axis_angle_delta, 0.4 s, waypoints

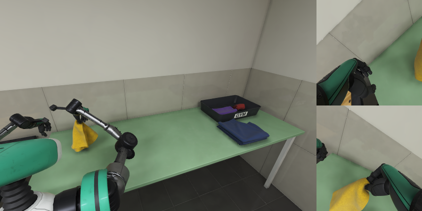R 637 -89 262, 20 11 -97, 97 -14 18, 0, tips 14 42 125, 22 54 127, 4 43 122, -12 47 121, -27 49 109. L 691 123 190, 18 -2 -98, -97 15 -18, 31, tips 15 -24 124, 21 -70 126, 4 -70 125, -13 -70 121, -27 -72 109. Base. Camera -279 -287 774, 84 -30 -45, -34 -94 1

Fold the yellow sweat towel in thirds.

right position: -4.6 -2.7 3.0; rotation: -0.70 0.11 0.71 9.5; thumb: 0.6 3.8 -2.1; index: -0.4 -2.5 -1.2; middle: 0.1 -0.3 -0.2; little: 0.0 0.0 0.0
left position: 0.0 0.0 0.0; thumb: 0.0 0.0 0.0; index: 0.0 0.0 0.0; middle: 0.0 -0.1 0.0; ring: 0.0 0.0 0.0; little: 0.0 0.1 0.0
base: 0.0 0.0 0.0
